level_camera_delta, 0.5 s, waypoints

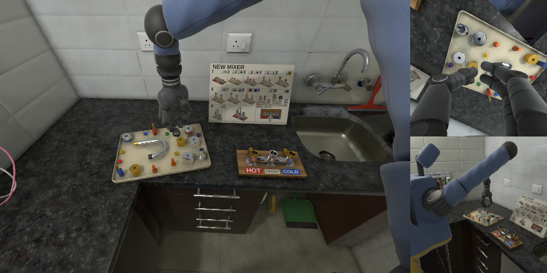R -112 457 537, 0 100 0, -85 0 -53, 4, tips 0 -13 174, 15 13 176, -15 13 176. Base. Head -6 44. Camera 618, 0 70 72, 100 0 0

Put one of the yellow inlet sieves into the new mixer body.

R489601489500568500509t500494502i500504502m500504502 B500500500 E501500
